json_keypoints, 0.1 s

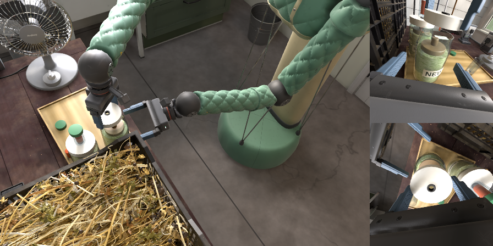R 961 152 976, 0 0 -100, 72 69 0, 87. L 894 168 893, 98 -11 -18, -11 -99 0, 110. Base. Camera 1039 751 1771, -30 -48 -82, -90 44 6
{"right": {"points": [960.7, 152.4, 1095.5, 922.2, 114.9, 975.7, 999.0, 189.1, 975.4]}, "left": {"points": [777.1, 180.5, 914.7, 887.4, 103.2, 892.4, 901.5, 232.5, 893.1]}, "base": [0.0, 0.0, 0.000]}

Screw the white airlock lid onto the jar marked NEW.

{"right": {"points": [952.5, 159.4, 1087.6, 918.6, 126.2, 967.8, 986.2, 191.6, 967.4]}, "left": {"points": [795.8, 177.2, 911.9, 906.0, 99.9, 889.6, 920.1, 229.2, 890.2]}, "base": [-0.3, 0.0, 0.000]}
